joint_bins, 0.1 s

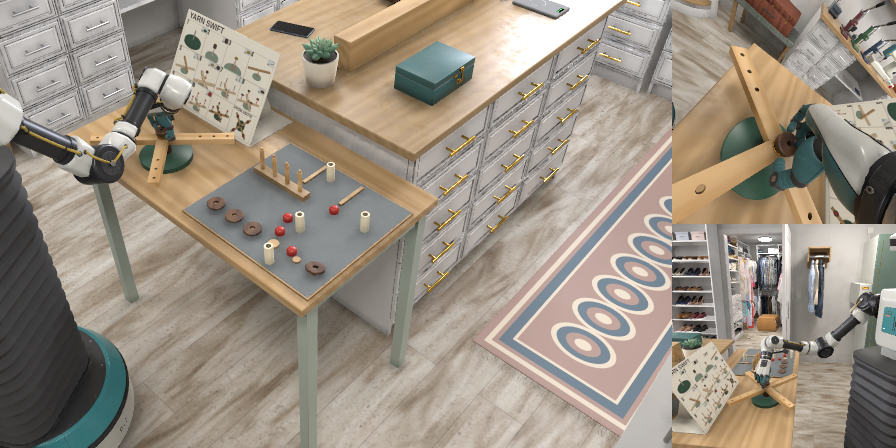R joints 26 26 81 54 -86 -55, 518 -327 881, 0 -1 -100, 59 81 -1, 29, tips 16 16 107, 16 78 107, 6 43 74, -10 40 66, -21 39 60. Torso joints 407. Base. Camera -996 -1147 2088, 71 14 -69, 21 -98 2

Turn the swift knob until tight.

145 123 103 125 109 91 77 128 128 128 128 128 128 128 128 128 128 128 128 128 128 128 128 128 128 128
